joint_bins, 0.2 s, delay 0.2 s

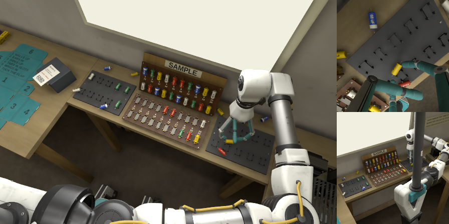R joints 88 77 -78 89 -92 102 3, 475 -477 39, -16 -2 -99, -98 -15 16, 61, tips 0 53 154, 25 15 200, -25 14 200. Torso joints 248. Base. Camera 95 -335 873, 45 13 -88, 24 -97 -2

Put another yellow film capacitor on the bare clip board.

127 128 128 128 128 126 128 89 128 128 128 128 128 128 128 128 128 128 128 128 128
